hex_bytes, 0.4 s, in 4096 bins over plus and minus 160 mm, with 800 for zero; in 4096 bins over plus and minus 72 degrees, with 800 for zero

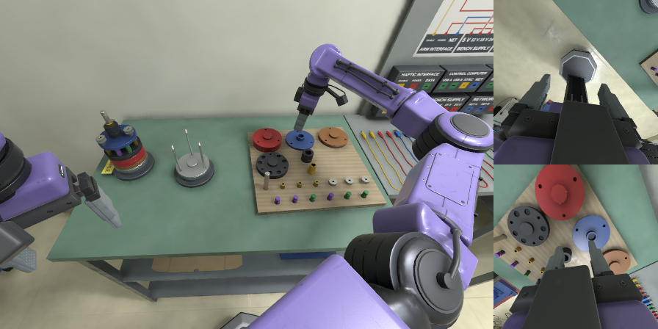R 185 457 594, -11 99 5, 40 0 92, 48. L -239 285 120, 0 100 0, 82 0 57, 94. Base. Head -34 49. Camera 592, 0 75 66, 100 0 0

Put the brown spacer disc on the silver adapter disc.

485AEE8C97FE7F781D7CC800800800800800800000800800800800800
